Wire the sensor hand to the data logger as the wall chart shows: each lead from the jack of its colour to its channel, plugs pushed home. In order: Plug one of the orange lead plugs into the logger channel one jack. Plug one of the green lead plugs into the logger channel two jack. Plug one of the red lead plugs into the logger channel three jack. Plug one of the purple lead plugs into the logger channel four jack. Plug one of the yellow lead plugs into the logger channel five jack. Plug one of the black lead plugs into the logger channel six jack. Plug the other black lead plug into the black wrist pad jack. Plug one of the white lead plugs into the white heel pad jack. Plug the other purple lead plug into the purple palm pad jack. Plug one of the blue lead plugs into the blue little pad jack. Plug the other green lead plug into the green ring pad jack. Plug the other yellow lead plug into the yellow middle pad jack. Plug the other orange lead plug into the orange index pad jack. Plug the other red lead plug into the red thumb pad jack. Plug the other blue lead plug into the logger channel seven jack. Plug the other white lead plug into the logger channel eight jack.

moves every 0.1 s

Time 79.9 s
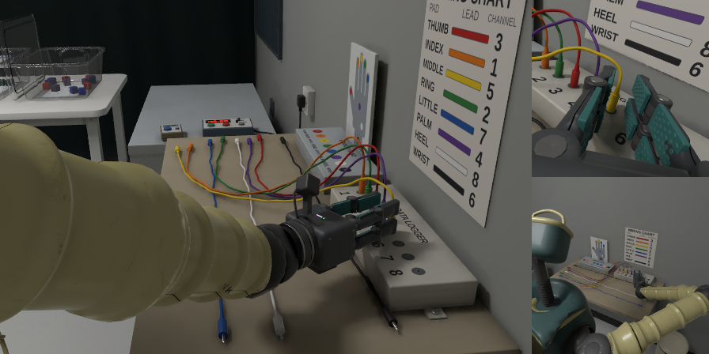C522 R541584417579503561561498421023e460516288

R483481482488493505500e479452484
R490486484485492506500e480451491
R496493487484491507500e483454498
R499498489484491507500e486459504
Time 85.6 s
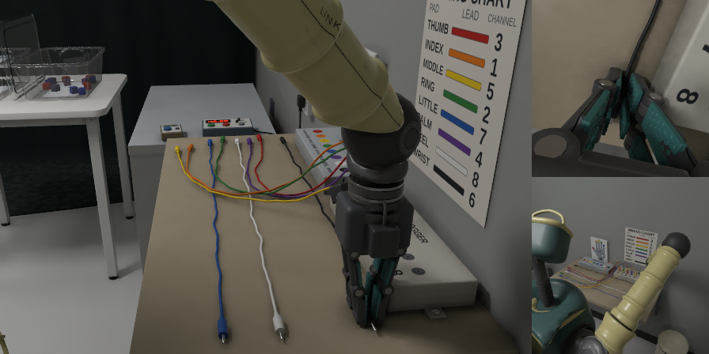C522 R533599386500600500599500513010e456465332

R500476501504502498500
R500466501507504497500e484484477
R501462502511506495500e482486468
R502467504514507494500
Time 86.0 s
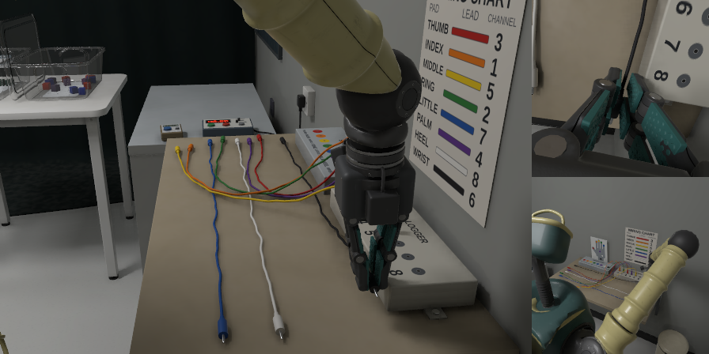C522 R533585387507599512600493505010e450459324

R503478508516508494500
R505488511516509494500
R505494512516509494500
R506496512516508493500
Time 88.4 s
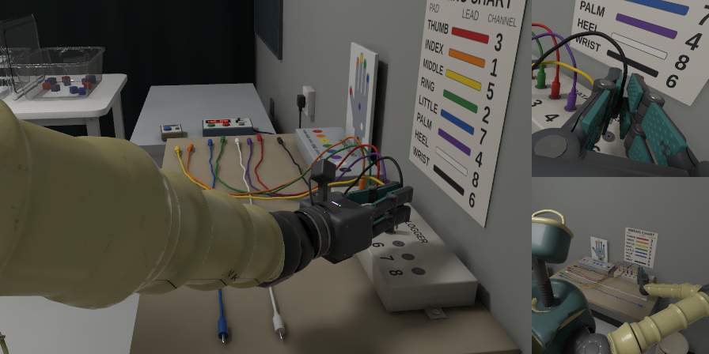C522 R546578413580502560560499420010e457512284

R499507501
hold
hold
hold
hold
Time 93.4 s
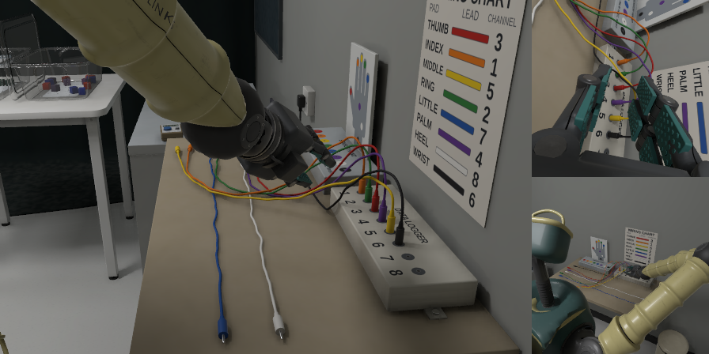C522 R515564420543551574574432504032e439460296

R486496510484489499500
R487496510484489499500
R487495511484488499500
R487496510484488500500
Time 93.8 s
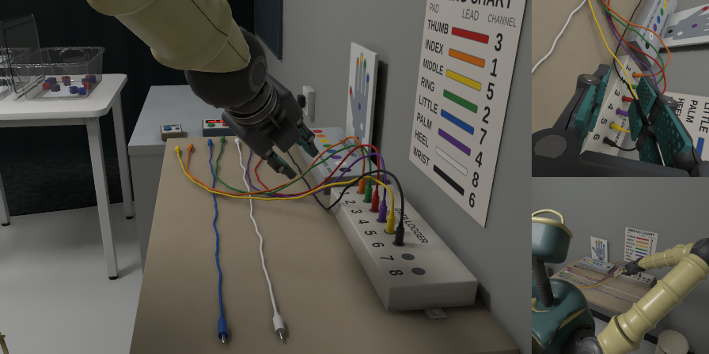C522 R509562424532567567569435532032e438457299

R487497509485488500500
R487497509486487500500e507507502
R487498510486487500500e509508504
R487500509486487500500
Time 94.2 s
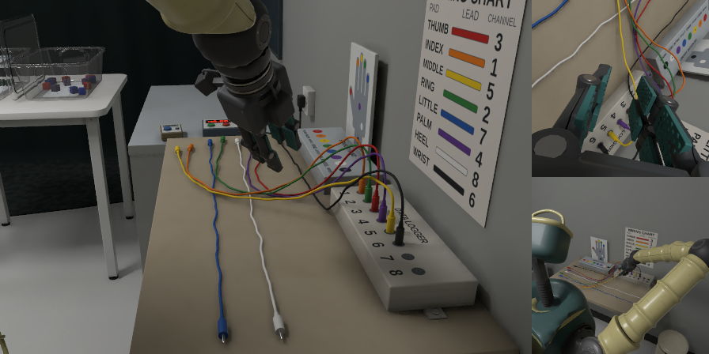C522 R503561428521581555560445558032e440459301

R487500509486486500500
R487499510486486501500
R488499509486486501500
R488500509486486500500
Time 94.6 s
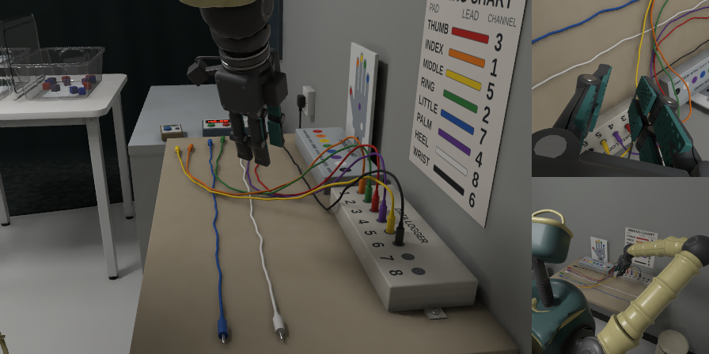C522 R498561431511590542548458577032e444459308

R488500509487486500500e507498522
R488500508487486500500e508499522
R489501508488485500500
R489501508488485500500
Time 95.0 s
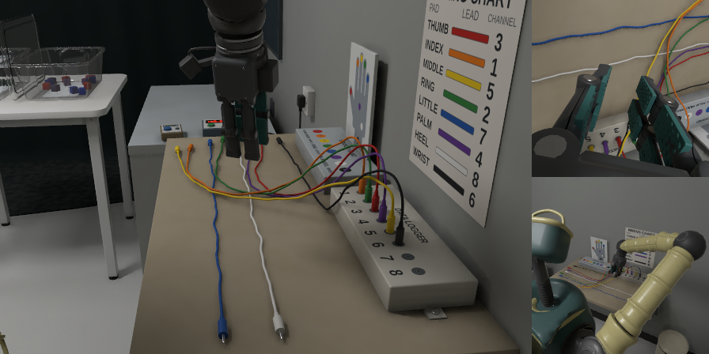C522 R493561434504596526529474592032e447457317

R488501509488485500500
R488501508488485500500
R489501507488485500500
R490501507489486500500e504498525
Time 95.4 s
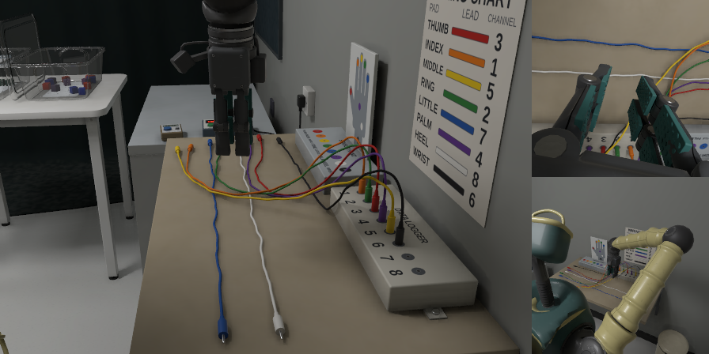C522 R488562438500600507504493600032e448455329

R492500506492490500500e503499519
R495500504495494500500e501499513
R498500502497497500500e500499507
hold
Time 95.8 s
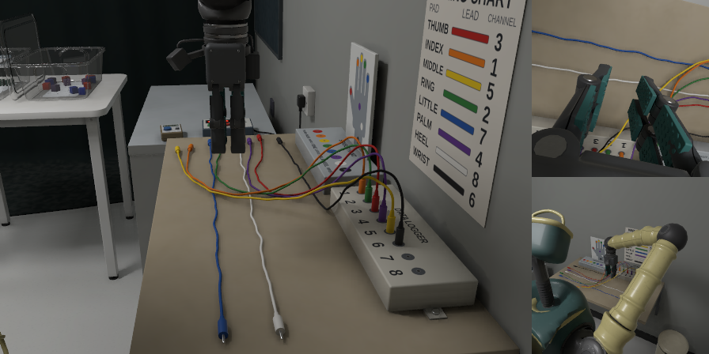C522 R486562439500600500496500600032e449455335

R500500500
hold
hold
B499500506
B497500517
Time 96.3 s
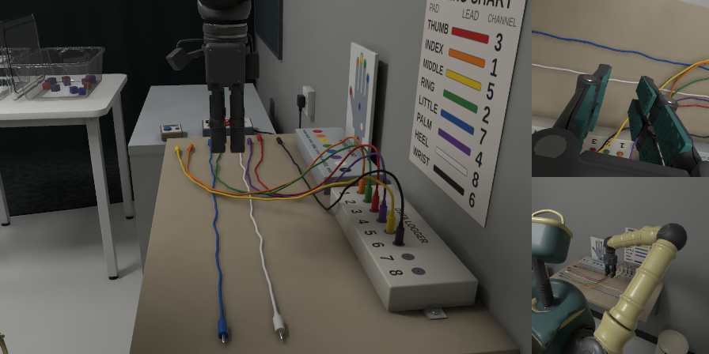C522 R485562440500600500495500600032e449455336

B496500530
R499500502 B494500542
R500500502500499500500 B492500553
B491500561
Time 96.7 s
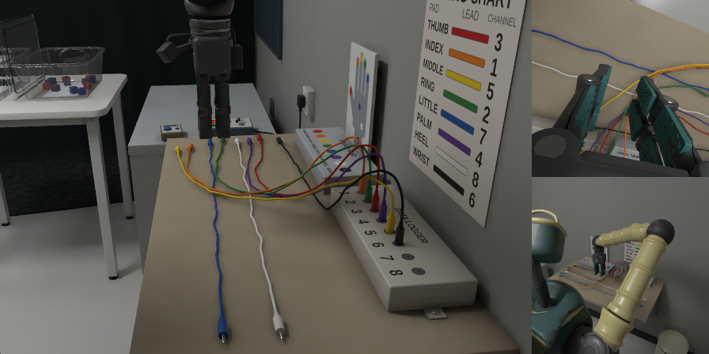C522 R476562461499600500481500598032e454455350

R499500501 B490499569
R499500501 B488499574
B488499575
R499499500 B488499577
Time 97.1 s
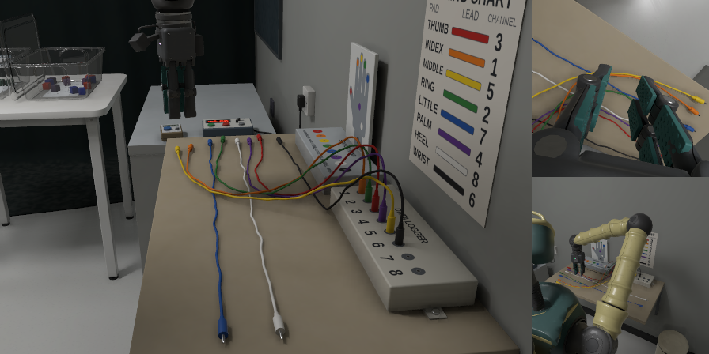C522 R455562491500600500459500591032e459455377

B489499575
B489499572
B490499567
B491499560
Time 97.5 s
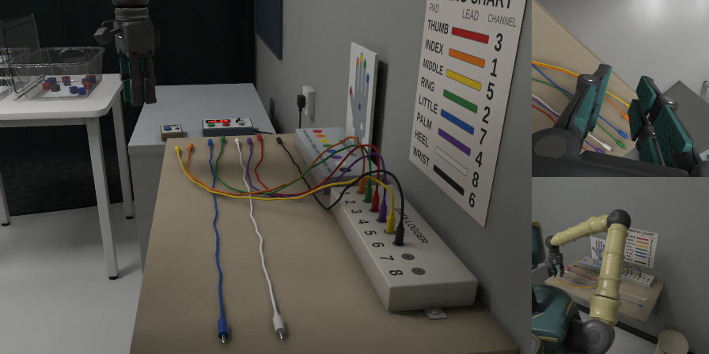C522 R430562515500600500441500581032e458455405

B492500549
R501500499 B494500540
B496500529
R501500499 B497500516
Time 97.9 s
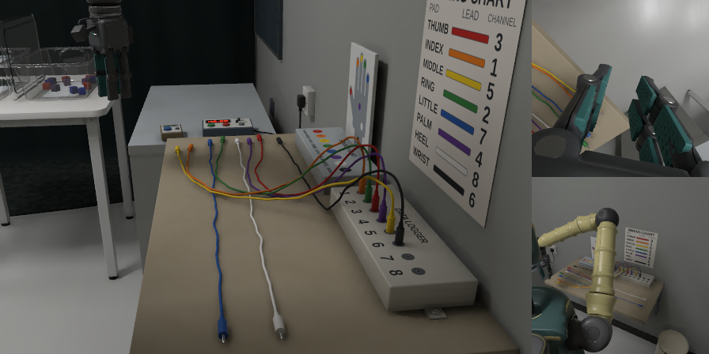C522 R416562525500600500432500574032e454455420

R501500499
hold
hold
hold
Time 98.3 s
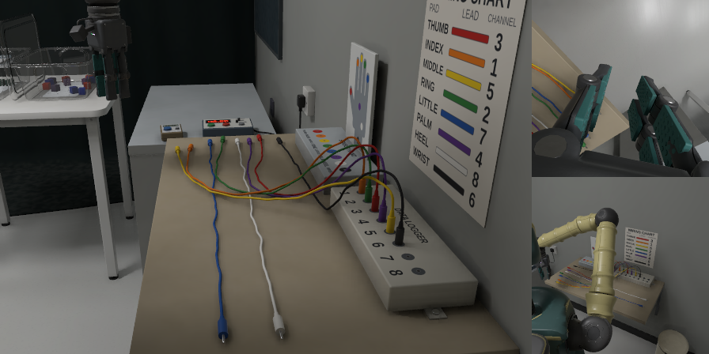C522 R416562525500600500432500574032e454455421

R500500500
hold
hold
hold
hold
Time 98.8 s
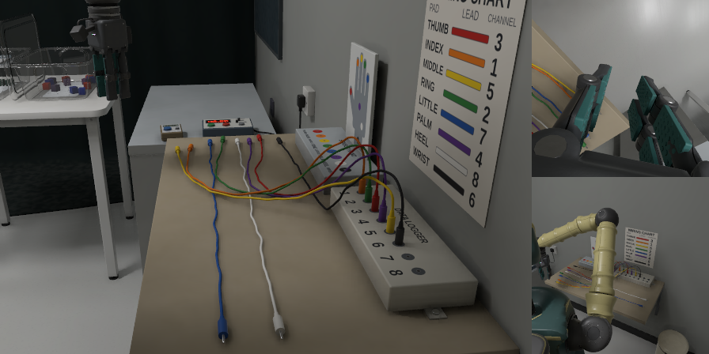C522 R416562524500600500432500574032e454455421

R507501502500498500500
R516502505500496500500
R530503510500492500500e514515499
R540504513500489500500e519521499
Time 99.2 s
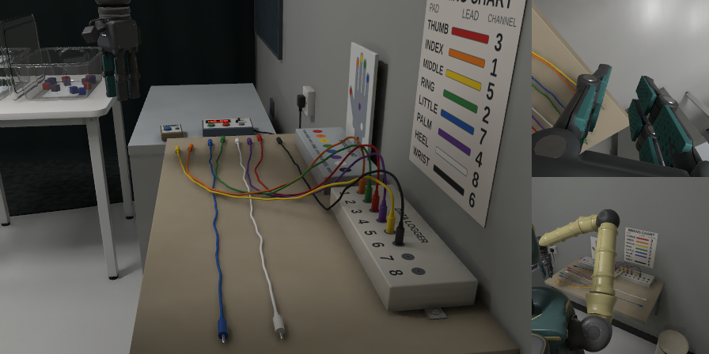C522 R423562527499600500428500569032e457458420

R547505515500487500500e519524499
R548505515500487500500e517524501
R549505516500487499500e516524502
R550505517501487499500e514523503
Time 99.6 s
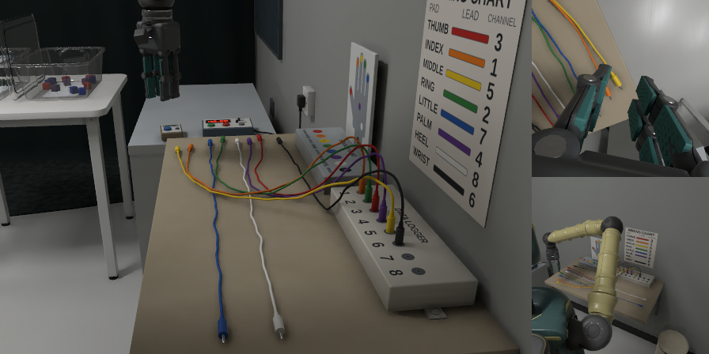C522 R444565533499600500416499554032e466469421

R550506516501487499500e513524505
R549505516500486499500e511524506
R549505516500486499500e509523508
R549505517501487499500e507523510
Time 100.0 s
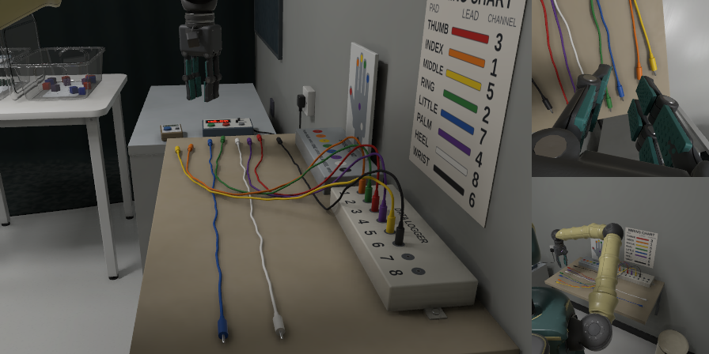C522 R463567540499600500407499538032e471480424

R550505517501487499500e506524512
R550505516500487499500e504525514
R550505517500486499500e502526517
R548505517501486499500
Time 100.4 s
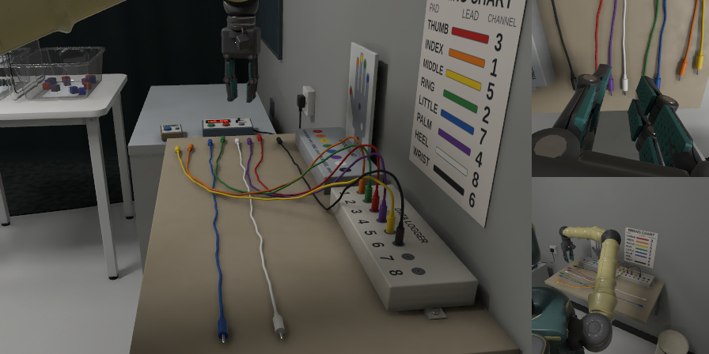C522 R488569547499600499401499516032e473492430

R548506516501487499500
R545508516501487499500
R535515513500488499500
R524523509500489499500e497527516
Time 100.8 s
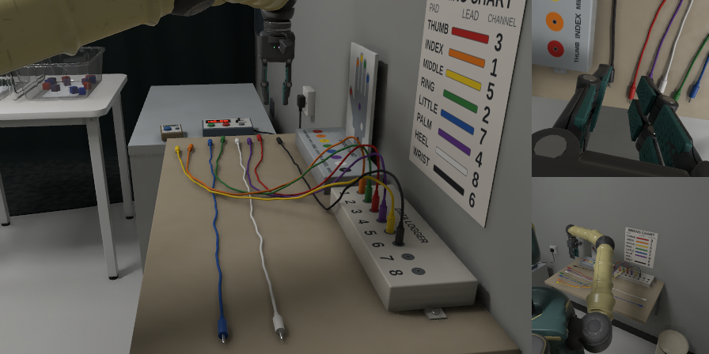C522 R507574554498600499400498497032e471503440

R512531505501491498500e503525507
R504535502501492498500
R500528501501494499500
R499518501
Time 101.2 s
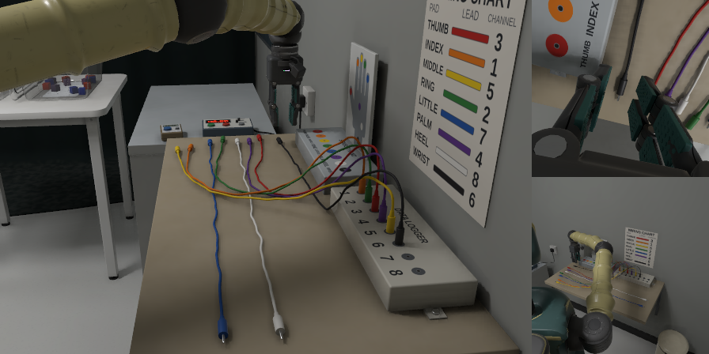C522 R510586555499600500401499486032e472512442

R499508500500499500500
R500502500500499500500
hold
R499499500
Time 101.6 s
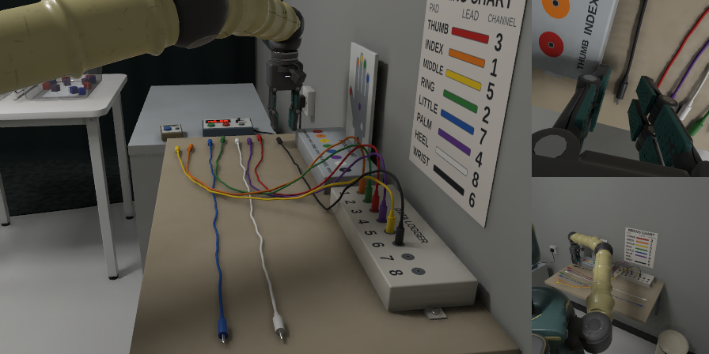C522 R510589555499600500401499483032e472513442

R499500500500500500491
R499504500
R498509499
R497513499500499499500
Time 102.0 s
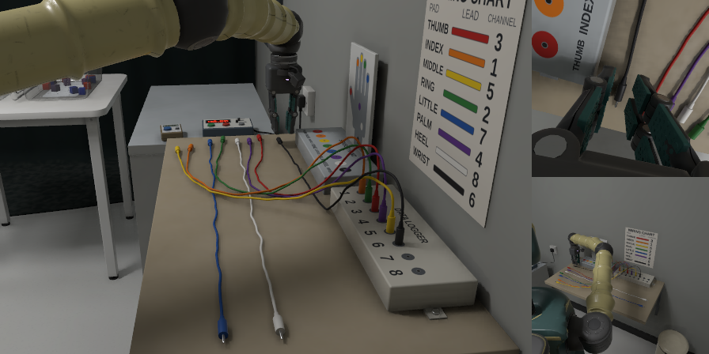C522 R509592555499600500401499483023e472514442

R497514498
R497514499
R498514499
R499513500
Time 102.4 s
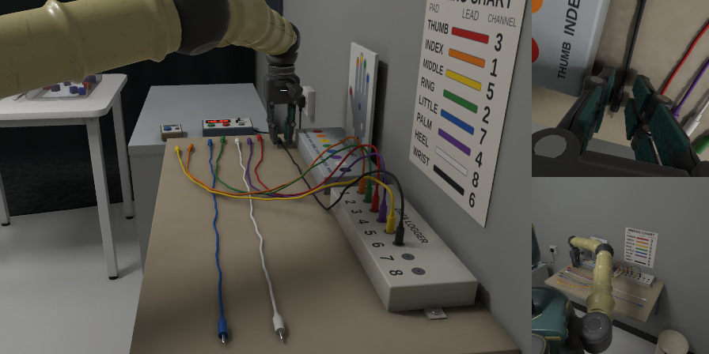C522 R508598554500600500402500482023e473515441

R500510500
R499505500
hold
hold
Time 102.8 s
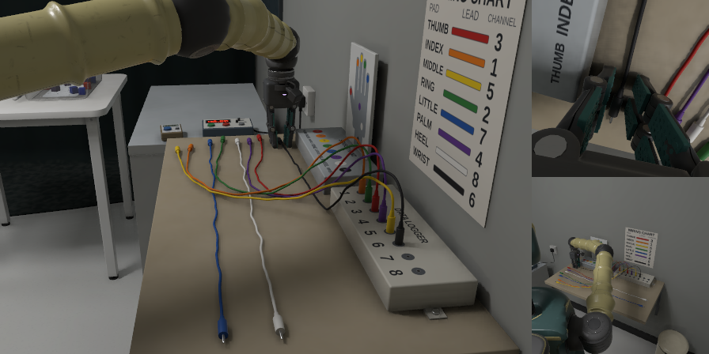C522 R508600554500600500402500482023e473517442

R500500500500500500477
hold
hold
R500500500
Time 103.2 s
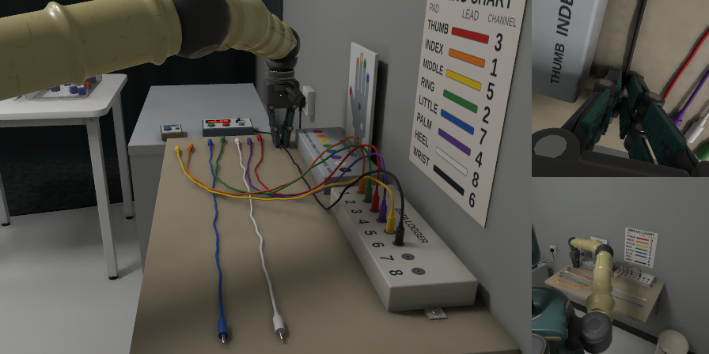C522 R508600554500600500402500482010e473517442

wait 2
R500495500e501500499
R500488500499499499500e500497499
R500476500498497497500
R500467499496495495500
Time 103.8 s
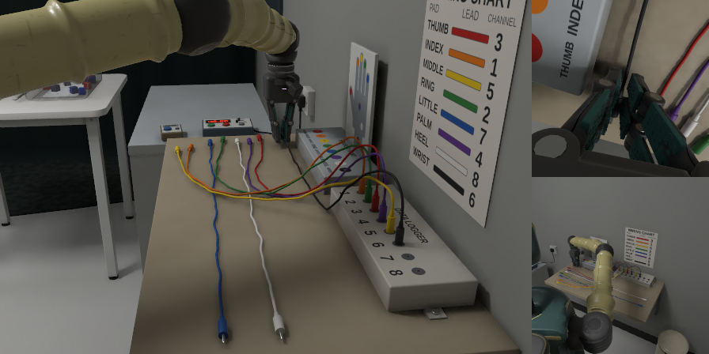C522 R509597554501600499402501481011e472514442

R501464496493493491500
R504467492490491489500
R507477485490490487500e493476501
R509487479490490487500e497478494
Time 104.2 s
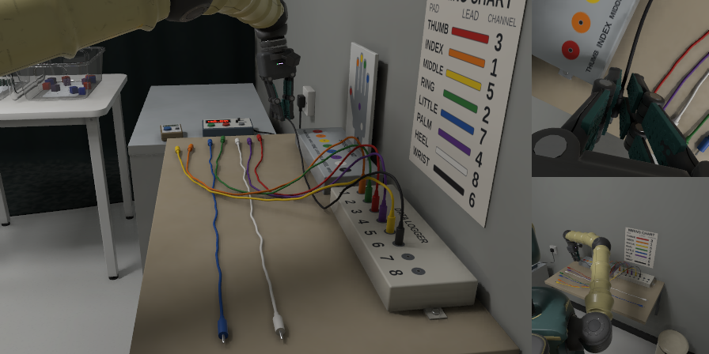C522 R510582551518598488406513467010e468503443

R512493474489490487500e498479491
R512494473489490487500e499480491
R511496473489491487500e498480491
R512496471489492487500e497480492
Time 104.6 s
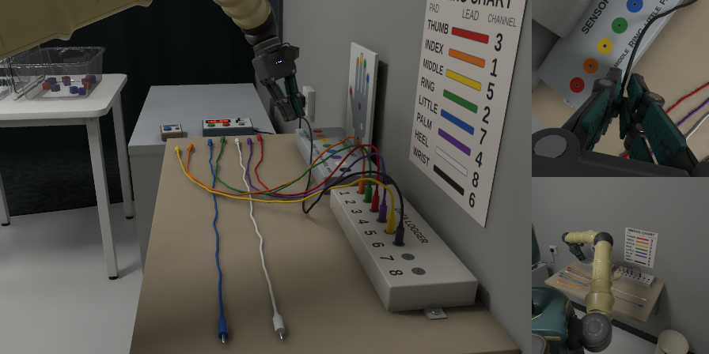C522 R515580539539589478416525451010e468494439

R512495471489492487500e497481494
R512495472488492487500e496482494
R512495472488493487500e494482496
R512495472487494487500e493484498
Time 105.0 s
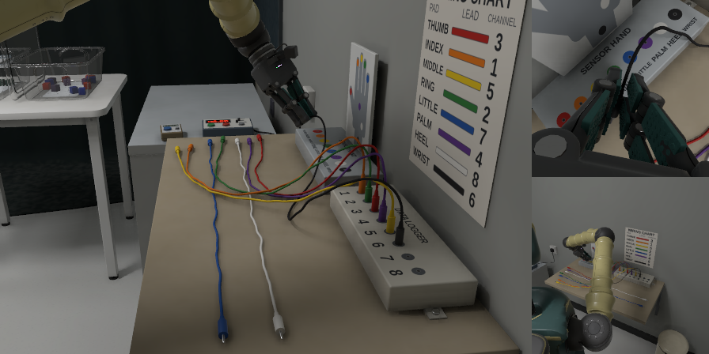C522 R521577527559575470429531437010e466485435

R511495471487494487500e493485498
R511495471487494487500e493486499
R512495471486494488500e493488500
R513494471486495488500e492489502
